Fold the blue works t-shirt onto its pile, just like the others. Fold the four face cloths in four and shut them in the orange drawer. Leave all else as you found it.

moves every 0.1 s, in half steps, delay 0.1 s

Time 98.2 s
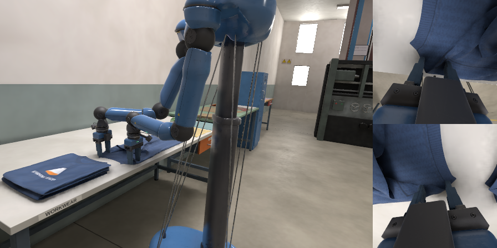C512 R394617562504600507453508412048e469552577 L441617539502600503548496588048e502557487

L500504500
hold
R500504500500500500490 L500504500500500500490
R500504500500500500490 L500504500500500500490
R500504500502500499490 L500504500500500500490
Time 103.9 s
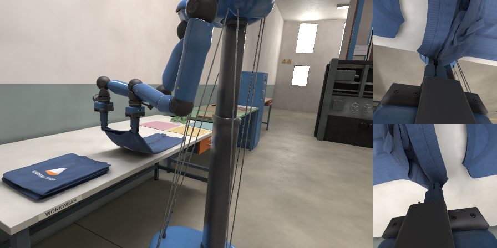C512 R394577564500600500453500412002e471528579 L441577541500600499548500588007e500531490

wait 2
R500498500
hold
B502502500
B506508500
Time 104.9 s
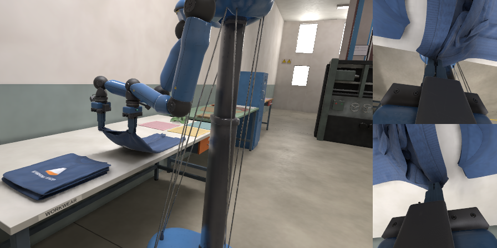C512 R390576559500600499453500412002e467528573 L437576536500600499548501588007e496531484

B531535499
B533538499
B534540499
B535541499
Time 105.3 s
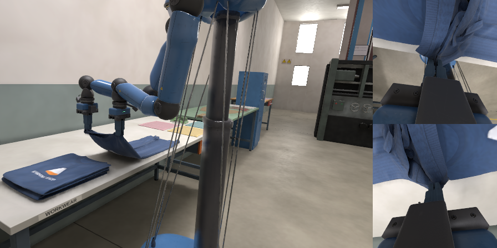C512 R378577541501600500452500412002e456528557 L426576519500600500548500588007e484531467

B536541499
B534539500
B531536500
B528533499
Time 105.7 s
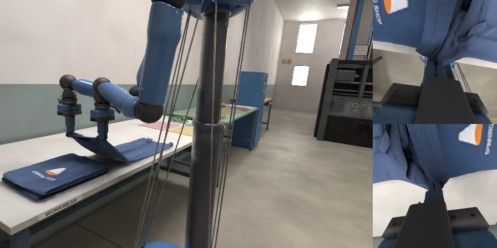C512 R365577522501600500452500412002e443528537 L412576499500600500548500588007e471531447

B525528499
B520523500
B514517500
B508510500
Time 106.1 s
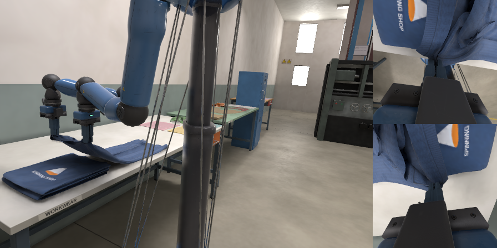C512 R356577508501600500452501412002e433528523 L403577485500600500548500588007e462531433

hold
R504498505499500502500
hold
hold
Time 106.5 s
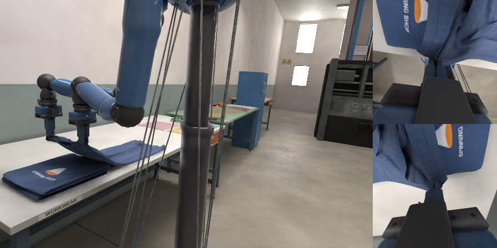C512 R354577505500600500452500412002e432528521 L401577483500600500548500588007e460531431

hold
hold
hold
hold
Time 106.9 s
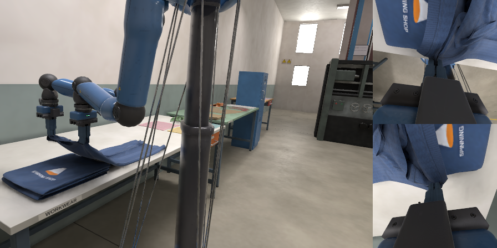C512 R354577506500600500452500412002e432528521 L401576483500600500548500588007e460531431

hold
hold
hold
hold
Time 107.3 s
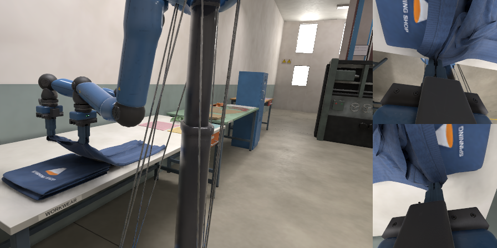C512 R354577506500600500452500412002e432528521 L401576483500600500548500588007e460531431

hold
R498496494 L498496494
R495494491 L495494491502500501500
R489488484501498502500 L491488484503498503500
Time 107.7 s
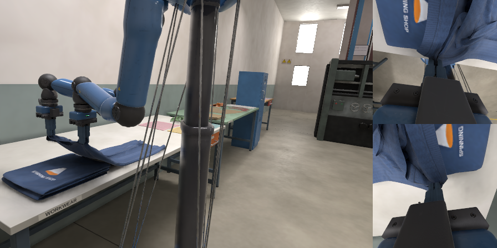C512 R354576505500600500452500412002e432528521 L401576483500600500548500588007e460531430

R485482475 L485482475501498504500
R479476462501500504500 L478476465502500506500
R475472455502502506500 L476474457504500507500
R472468452502500506500 L474470451504500507500
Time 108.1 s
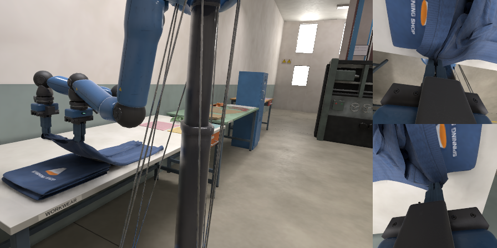C512 R351573500498600500453499412002e428527519 L398572478497600502548500588007e461532428

R472466450499500504500 L472468450504500507500
R472466450499500504500 L470468450505500509500
R472466450500500506500 L472468452503500510500
R472466450500500506500 L472468452503500510500
